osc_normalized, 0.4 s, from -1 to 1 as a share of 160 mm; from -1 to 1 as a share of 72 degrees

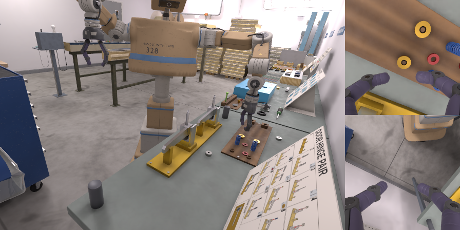R 357 -290 1147, 0 0 -100, 12 99 0, 50, tips 0 -33 146, 0 33 147. L 391 446 888, 0 0 -100, 100 -7 0, 38, tips 0 28 130, 0 -27 130. Base. Camera 1216 63 1311, -91 2 -42, -2 100 8

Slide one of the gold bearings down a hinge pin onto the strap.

[0.000, 0.000, 0.000, 0.000, 0.000, 0.000, 0.21, 0.000, 0.000, 0.000, 0.000, 0.000, 0.000, 0.000, 0.004, -0.059, -0.001, 0.003, 0.000, 0.40, 0.000, 0.000, 0.000, 0.000, 0.000, 0.000, 0.000, 0.000, 0.000]
